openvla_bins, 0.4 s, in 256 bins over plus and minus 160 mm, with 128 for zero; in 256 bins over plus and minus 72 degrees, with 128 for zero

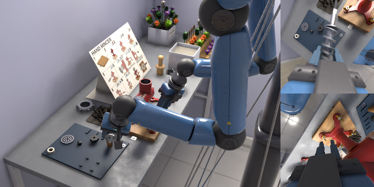R 95 60 1367, -39 73 56, -84 -2 -54, 23. L -106 152 1139, -26 49 83, 96 26 14, 42. Base. Camera 901, 1 -83 -55

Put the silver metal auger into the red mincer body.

128 128 128 128 128 128 62 147 110 134 124 152 155 88 128 128 128
